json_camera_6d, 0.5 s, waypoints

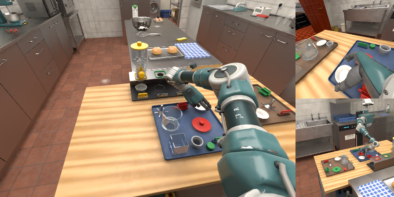R 298 14 766, 58 36 73, 41 64 -65, 92, tips 15 -6 124, 24 100 125, 6 101 125, -10 40 66, -21 39 59. Base. Head -30 41. Camera 578, 0 -75 -66
{"arm": {"position": [0.298, 0.014, 0.766], "rotation": [0.699, -0.680, -0.220, 0.414, 0.636, -0.651], "gripper": 0.092, "thumb": [0.015, -0.006, 0.124], "index": [0.024, 0.100, 0.125], "middle": [0.006, 0.101, 0.125], "ring": [-0.010, 0.040, 0.066], "little": [-0.021, 0.039, 0.059]}, "base": [0.000, 0.000, 0.000], "head": [-0.527, 0.712]}

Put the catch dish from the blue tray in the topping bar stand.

{"arm": {"position": [0.297, 0.042, 0.787], "rotation": [0.700, -0.680, -0.219, 0.414, 0.636, -0.651], "gripper": 0.084, "thumb": [0.015, -0.002, 0.124], "index": [0.024, 0.095, 0.125], "middle": [0.006, 0.096, 0.125], "ring": [-0.010, 0.041, 0.066], "little": [-0.021, 0.038, 0.060]}, "base": [0.000, 0.000, 0.000], "head": [-0.527, 0.712]}
